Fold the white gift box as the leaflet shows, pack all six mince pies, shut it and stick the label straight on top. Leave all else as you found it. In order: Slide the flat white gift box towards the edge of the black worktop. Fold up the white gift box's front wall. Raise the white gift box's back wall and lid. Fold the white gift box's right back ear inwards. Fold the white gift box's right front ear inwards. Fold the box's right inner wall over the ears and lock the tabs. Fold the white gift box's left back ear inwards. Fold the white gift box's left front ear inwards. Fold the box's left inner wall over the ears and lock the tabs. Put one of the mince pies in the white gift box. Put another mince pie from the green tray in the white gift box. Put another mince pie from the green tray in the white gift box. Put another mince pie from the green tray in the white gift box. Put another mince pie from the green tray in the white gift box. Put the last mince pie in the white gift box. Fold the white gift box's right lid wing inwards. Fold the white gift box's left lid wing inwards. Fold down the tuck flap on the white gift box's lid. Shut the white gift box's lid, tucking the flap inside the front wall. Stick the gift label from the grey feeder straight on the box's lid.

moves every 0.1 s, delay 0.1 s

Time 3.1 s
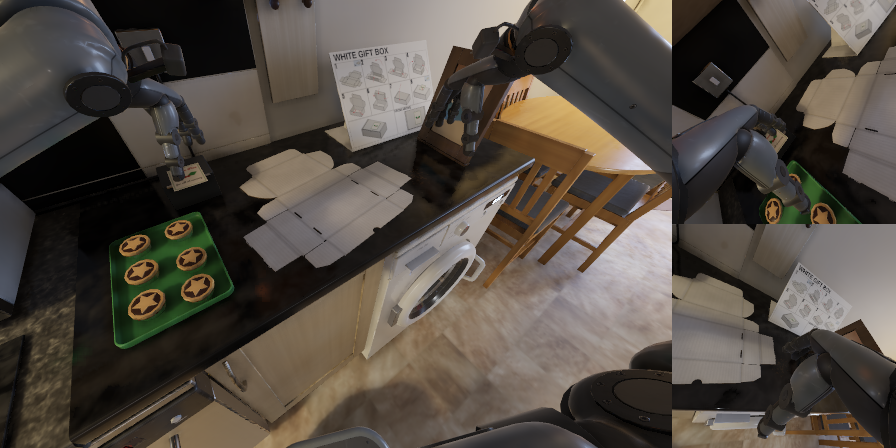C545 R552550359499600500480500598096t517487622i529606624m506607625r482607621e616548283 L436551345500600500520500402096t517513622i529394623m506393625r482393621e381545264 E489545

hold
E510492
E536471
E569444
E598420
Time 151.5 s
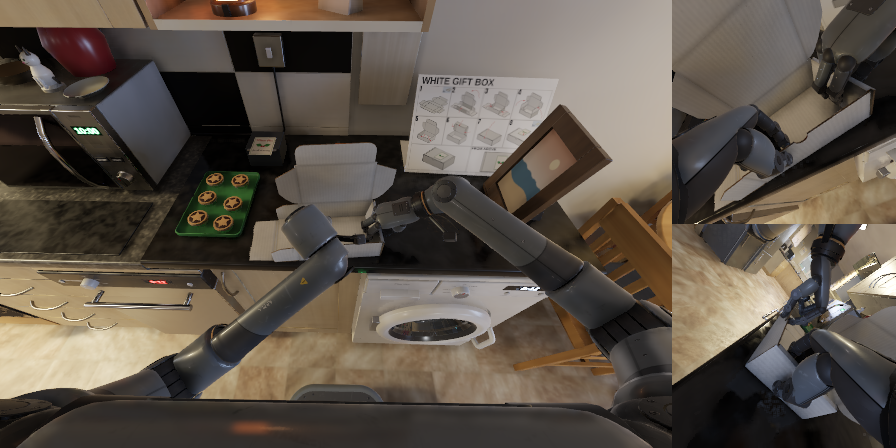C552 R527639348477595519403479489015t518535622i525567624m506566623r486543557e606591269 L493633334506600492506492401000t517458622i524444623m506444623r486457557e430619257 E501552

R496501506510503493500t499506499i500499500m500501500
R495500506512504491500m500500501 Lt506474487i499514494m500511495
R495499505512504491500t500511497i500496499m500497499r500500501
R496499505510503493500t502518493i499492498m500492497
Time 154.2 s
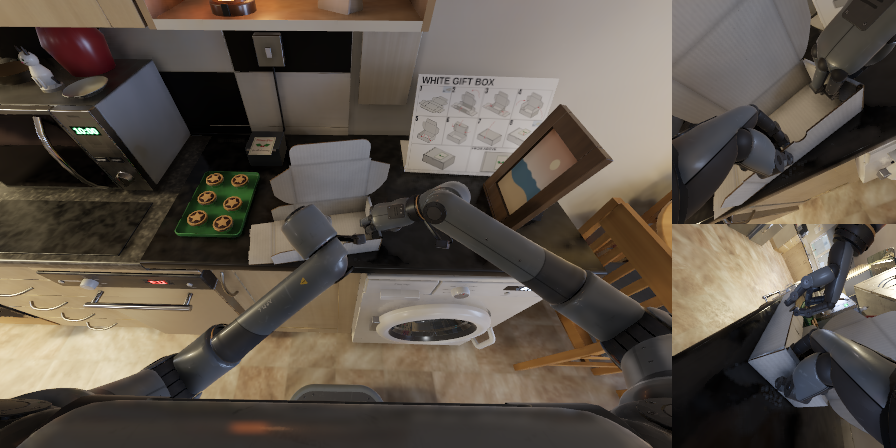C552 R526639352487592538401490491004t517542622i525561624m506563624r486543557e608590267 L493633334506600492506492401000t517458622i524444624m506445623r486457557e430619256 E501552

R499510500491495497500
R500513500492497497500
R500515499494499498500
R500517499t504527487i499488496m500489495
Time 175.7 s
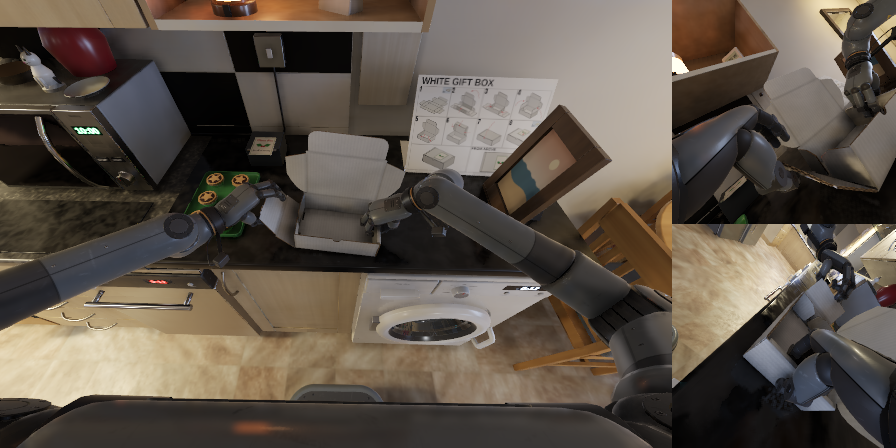C552 R527639351495598517400494503003t516540621i525560624m506560622r487542556e606588274 L460616355546573551452568445048t516486624i526422625m506421624r487460567e375567253 E501552

L527492503495502504500t501498500
L530495503495502504500
L530498503494502505500
L530501502494503505500t501497500
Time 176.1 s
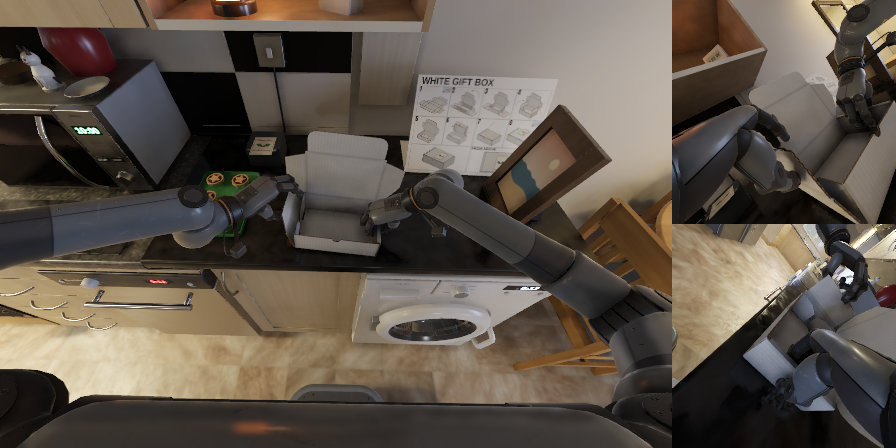C552 R527639351495598517400494503003t516540621i525560624m506560622r487542556e606588274 L472612355542579545447562442048t516486624i526422625m506421624r487460567e377549269 E501552

L513503502493504507500
L486503502492505510500t502498500i500499500m500499500
L465500501492505511500t503499500i500498500
L456499497492504511500t502500500
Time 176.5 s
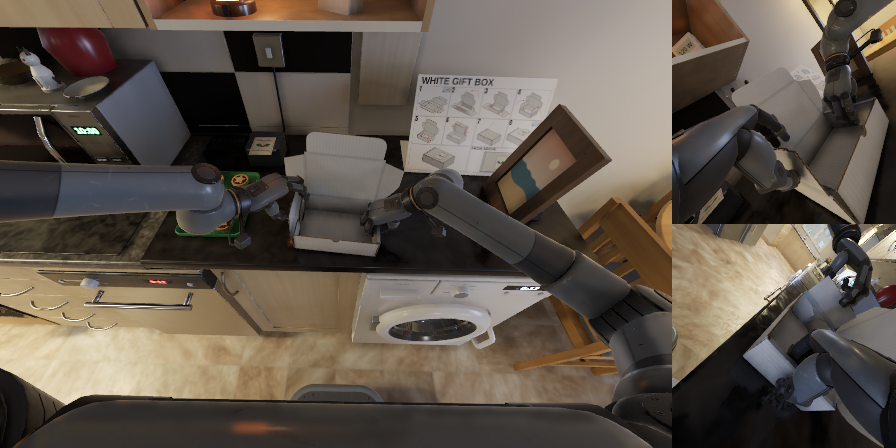C552 R527639351495598517400494503003t516540621i525560624m506560622r487542556e606588274 L472613354535587534436549440047t517484624i526422625m506421624r487460567e383534278 E501552

L452497493494501510500t501501500i500499500
L451495490496498508500t500501500
L459496490497496506500t499501500
L471497493497497504500t499501500
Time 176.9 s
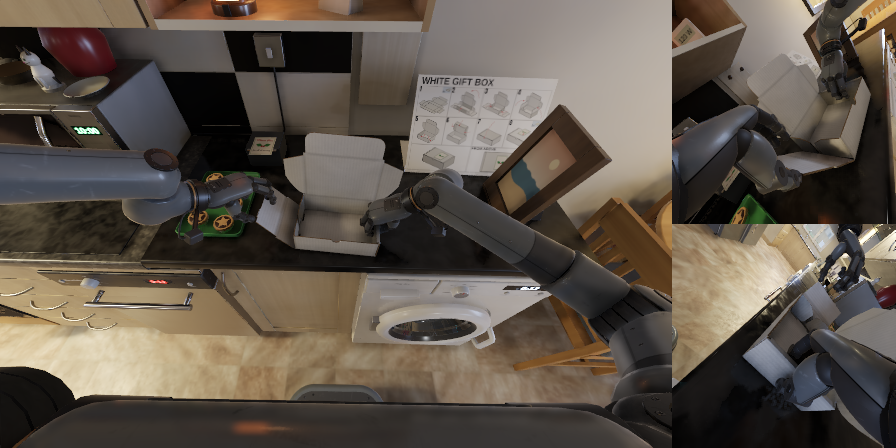C552 R527639351495598517400494503003t516540621i525560624m506560622r486542556e606588274 L453611349524593528431537438048t518485624i527420625m506420624r487460567e383520268 E501552

L483499497498498503500
hold
hold
hold
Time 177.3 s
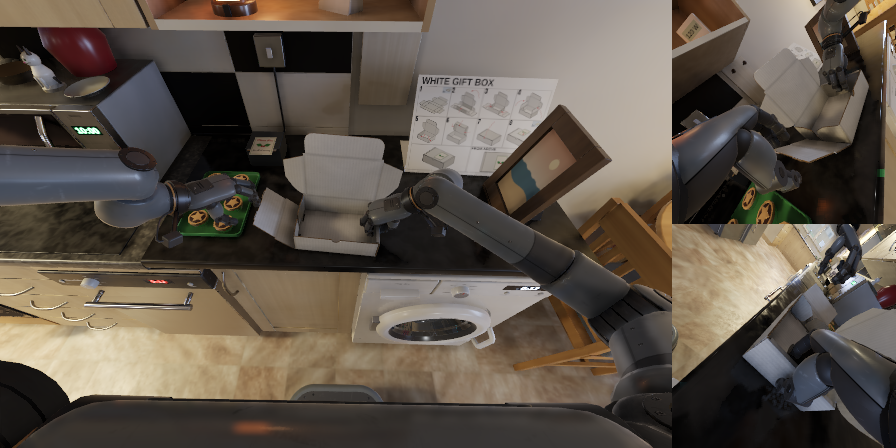C552 R527639351495598517400495503003t516540621i525560624m506560622r486542556e606588274 L444610346519594528432533435049t517486624i527420625m506420624r487460567e382516262 E501552

hold
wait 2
R503516499
R503513499
R503511499
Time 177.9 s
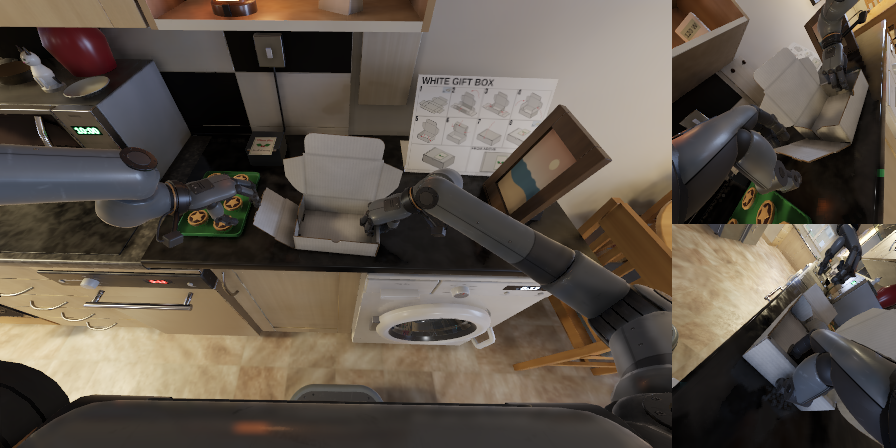C552 R527639351495598517400495503003t516540621i525560624m506560622r486542557e606588274 L444610346519594527432533435049t517486624i527420625m506420624r487460567e383515263 E501552

R503510499
R503509499
hold
hold
L496502507495503503500
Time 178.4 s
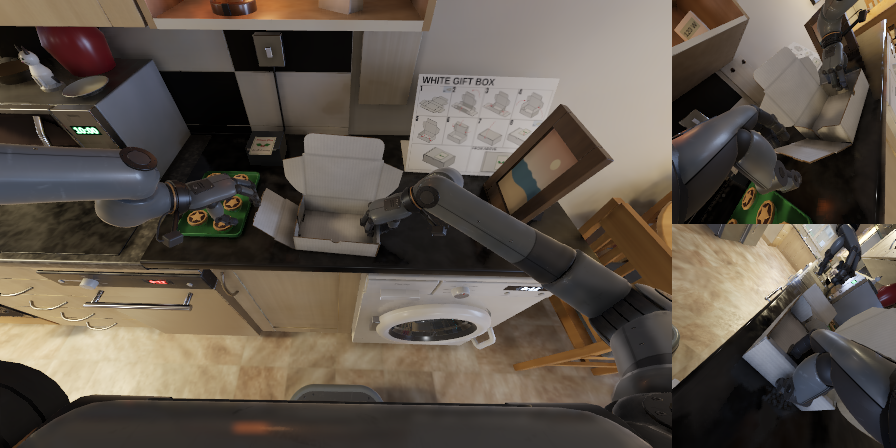C552 R527639350495599516400495503003t516540621i525561624m506560622r487542557e606587273 L444610346519594527432533435049t517486624i527420625m506420624r487460567e383515262 E501552

R503508499 L491502512491506506500e510490515
L488501515488507508500e509494516
L487502515487507509500e509498519
L488502514489506508500e508502518
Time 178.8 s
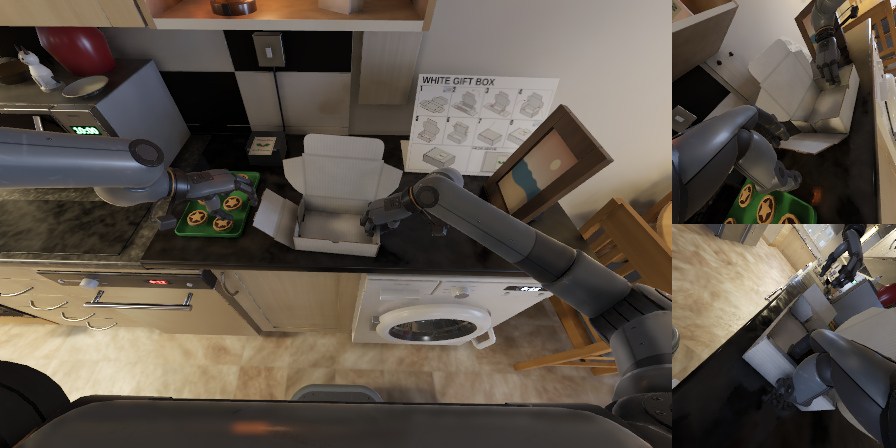C552 R527639350495599515400495503003t516540621i525561624m506560623r487542557e606587273 L441611349514598515425520437049t517486624i527420625m506420624r487460567e386513267 E501552

L494502509494504505500e503504510
hold
L500500501
L500500501500500500500
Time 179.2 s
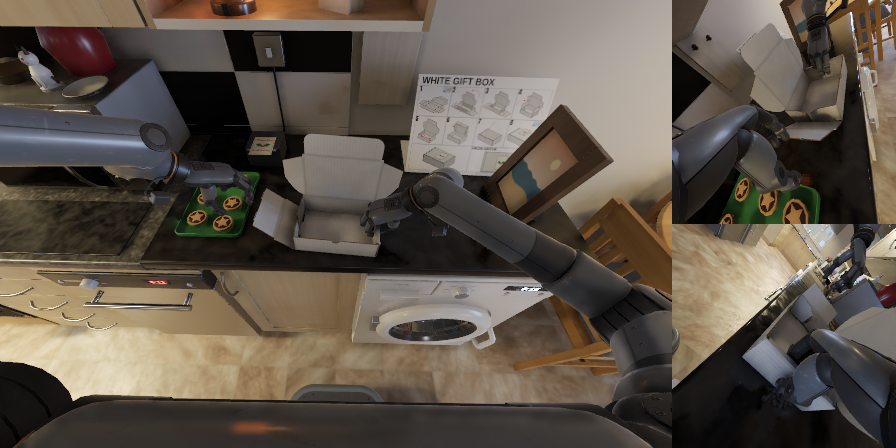C552 R527639350495599515400495503003t516540621i525561624m506560623r487542557e606587273 L437611352506600504420507441049t517486624i527420625m506420624r487460567e388514272 E501552

hold
L501501501
hold
hold
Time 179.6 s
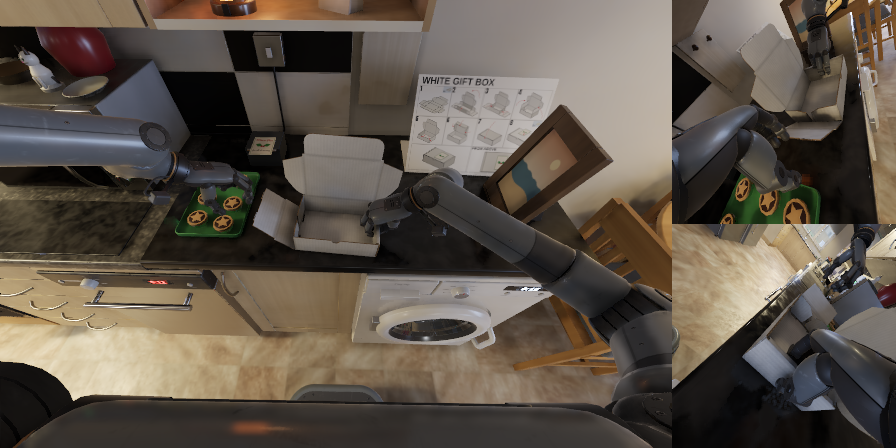C552 R527639350495599515400495503003t516540621i525561624m506560623r487542557e606587273 L437611353507600504420507441049t517486624i527420625m506420624r487460567e387514272 E501552

L501500499
hold
L501500500
hold
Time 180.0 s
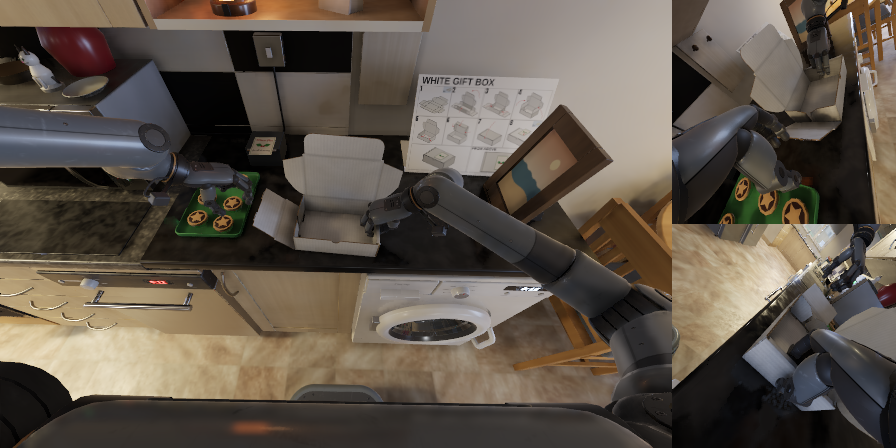C552 R527639350495599516400495503003t516540621i525561624m506560623r487542557e606587273 L437611352507600504420508441049t517486624i527420625m506420624r487460567e387514271 E501552

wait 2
Le495507496
Le490514493
Le489517492
Le490516492
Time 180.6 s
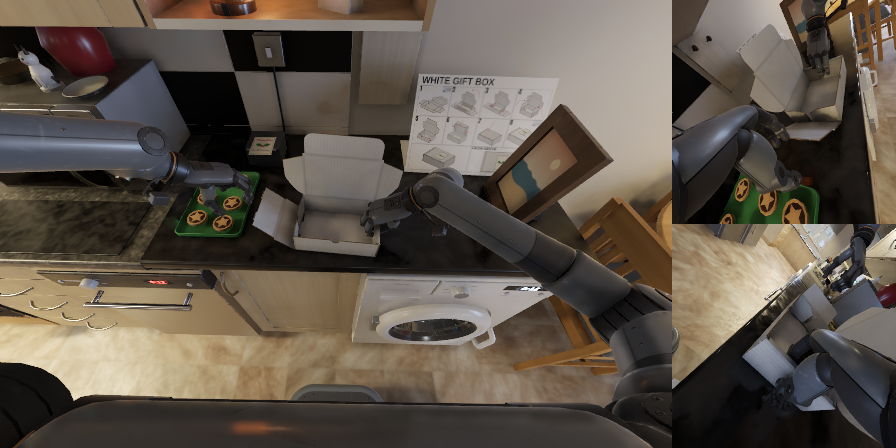C552 R527639350495599516400495503003t516541621i525561624m506560623r487542557e606587273 L437611352506600504420507441049t517486624i527420625m506420624r487460567e385516270 E501552

Le490517492
Le491516493
Le493515495
Le494514495
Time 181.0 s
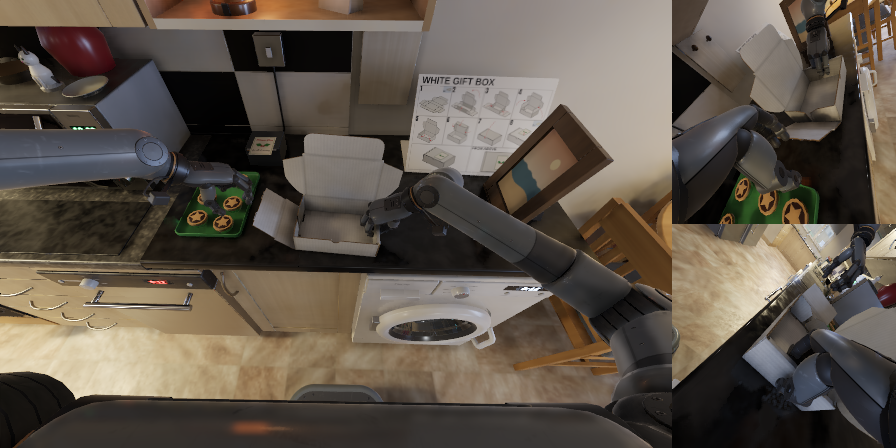C552 R527639350495599516400495503003t516541621i525561624m506560623r487542557e606587273 L437611352506600504420507441049t517486624i527420625m506420624r487460567e381523266 E501552

Le494514495
Le495514496
Le496513497
Le496513496
